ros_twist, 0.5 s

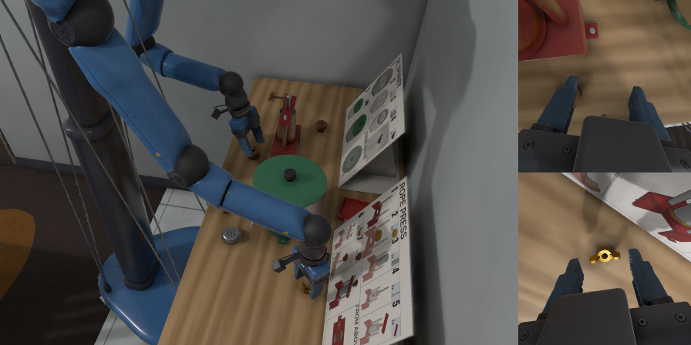R 546 -276 39, 0 0 -100, 69 -73 0, 58. L 318 149 103, 33 -10 -94, -28 -96 0, 64. Base. Camera 549 -919 1083, -14 69 -71, 98 20 0

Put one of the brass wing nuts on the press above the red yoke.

right_twist: {linear: {x: 0.000, y: 0.000, z: -0.038}, angular: {x: -0.01, y: 0.00, z: 0.00}}
right_gripper: {position: 0.016}
left_twist: {linear: {x: 0.000, y: 0.000, z: 0.000}, angular: {x: 0.00, y: 0.00, z: 0.00}}
left_gripper: {position: 0.064}
cmd_vel: {linear: {x: 0.000, y: 0.000}, angular: {z: 0.000}}
